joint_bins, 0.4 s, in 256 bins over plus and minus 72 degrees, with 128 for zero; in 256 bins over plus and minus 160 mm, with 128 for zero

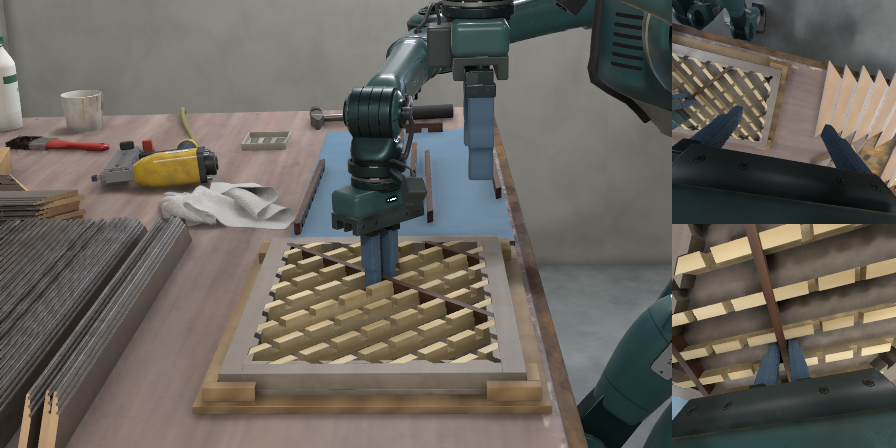R joints 80 -8 -96 68 -98 82 -57, 432 122 29, 0 0 -100, 71 70 0, 14. L joints 1 96 21 114 106 -108 27, 328 420 266, 0 -1 -100, 1 100 -1, 110. Torso joints 364. Base. Camera 380 1418 516, 8 -95 -30, -100 -7 -4

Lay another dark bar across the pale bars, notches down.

129 128 129 129 129 129 128 53 128 128 128 128 128 128 128 255 128 128 128 128
